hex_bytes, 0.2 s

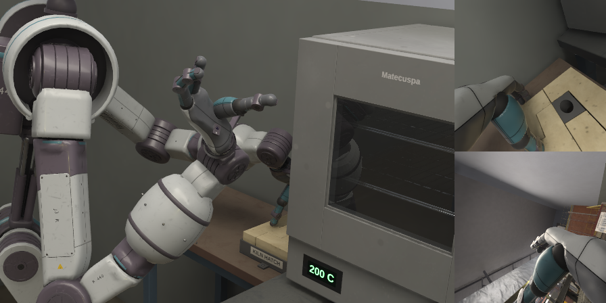R 18 232 1072, 50 -56 -67, -86 -43 -28, 119, tips 21 -14 152, 30 130 154, 6 130 155. L 203 760 1722, -19 98 3, -72 -12 -68, 99, tips 21 2 153, 30 -118 155, 6 -117 155. Base. Camera 1642, 1 31 95, 100 -3 0

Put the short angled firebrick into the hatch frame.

8008008008008008000008008008008008008008008008007D88206FB8008008001477FF8447FF8007BD8008007B9800800800800
